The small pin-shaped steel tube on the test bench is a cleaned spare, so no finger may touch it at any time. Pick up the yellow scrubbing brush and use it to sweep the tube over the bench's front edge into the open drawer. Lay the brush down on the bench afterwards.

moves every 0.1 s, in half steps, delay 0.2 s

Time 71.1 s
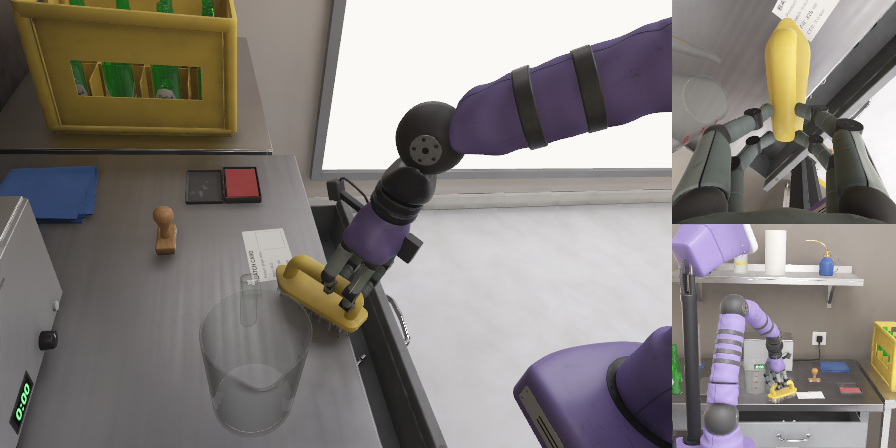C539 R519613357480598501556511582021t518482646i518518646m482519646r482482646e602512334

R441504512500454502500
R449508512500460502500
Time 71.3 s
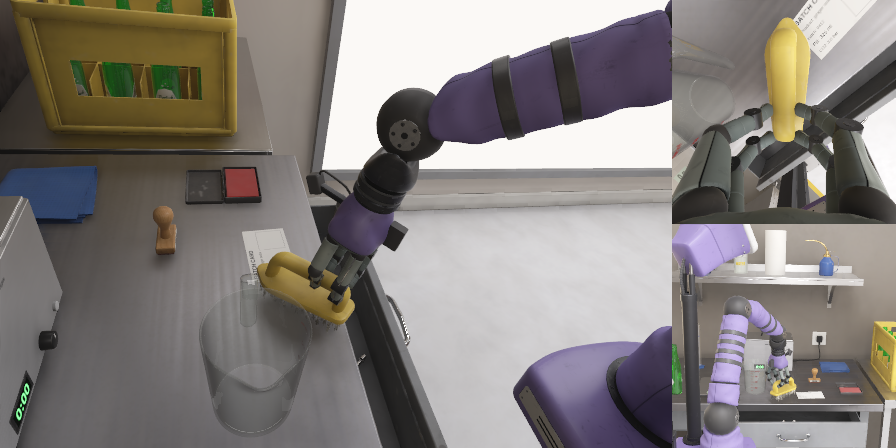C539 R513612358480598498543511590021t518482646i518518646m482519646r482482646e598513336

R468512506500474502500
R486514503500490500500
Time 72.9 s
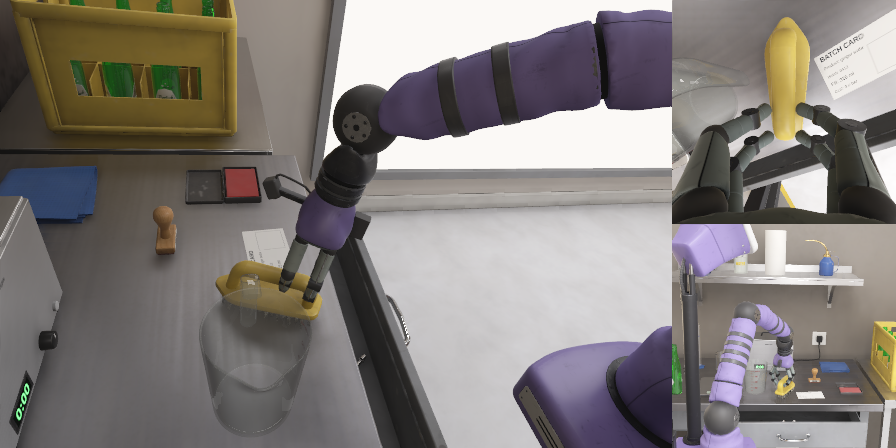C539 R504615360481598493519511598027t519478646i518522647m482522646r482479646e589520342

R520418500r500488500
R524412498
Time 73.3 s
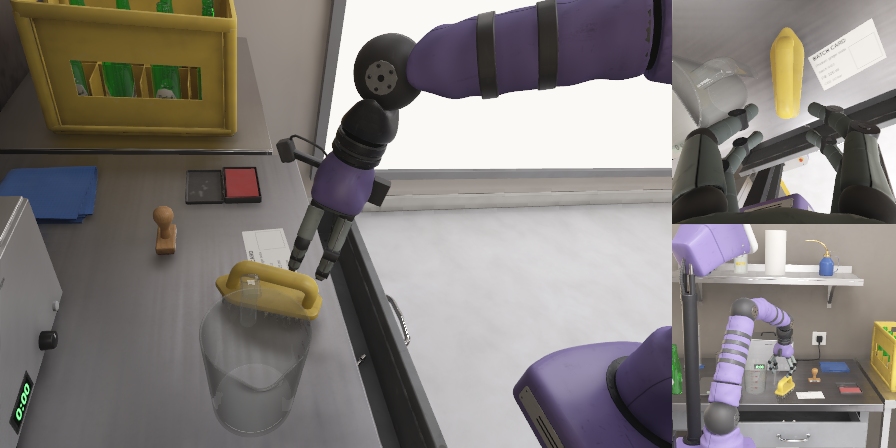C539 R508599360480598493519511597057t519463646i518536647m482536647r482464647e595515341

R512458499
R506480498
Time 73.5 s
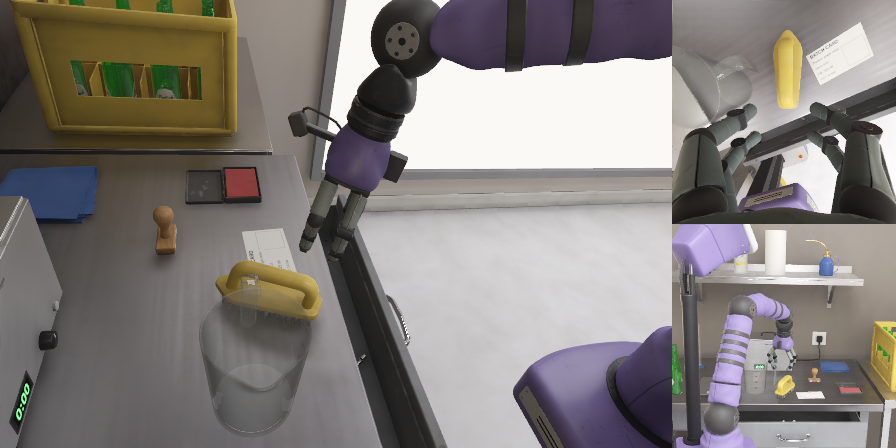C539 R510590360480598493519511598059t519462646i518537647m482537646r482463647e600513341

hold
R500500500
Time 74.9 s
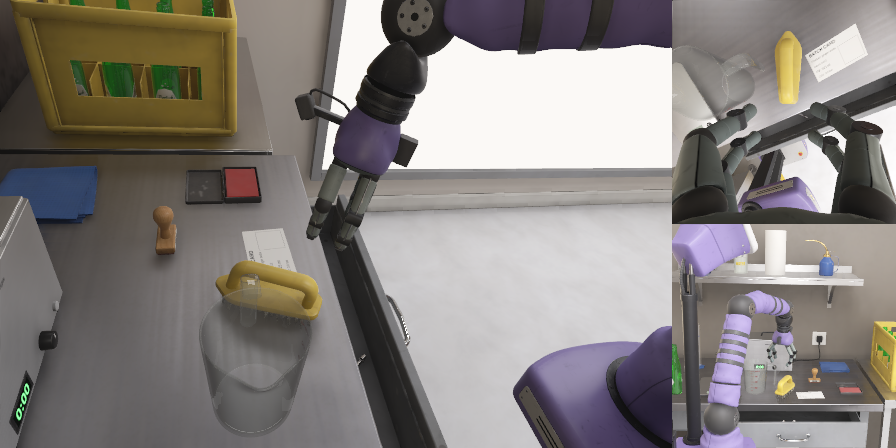C539 R512586360481598493519511598059t519462646i518537647m482537646r482463647e602512341

hold
hold
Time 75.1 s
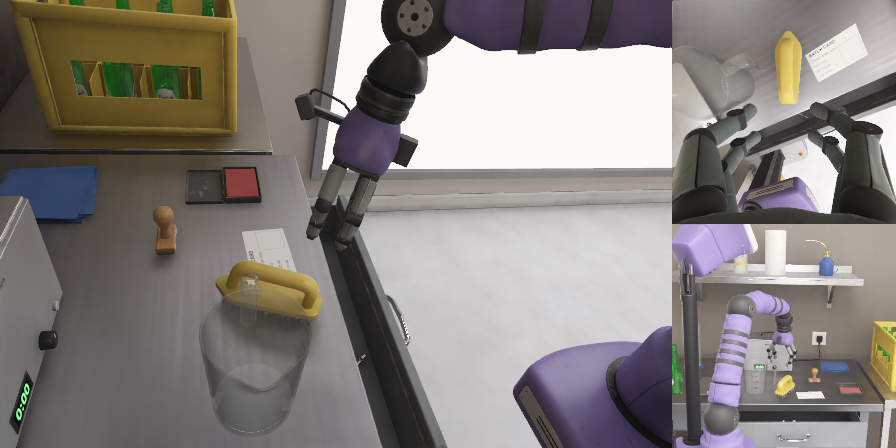C539 R512586360481598493519511598059t519462646i518537647m482537646r482463647e602512341

done
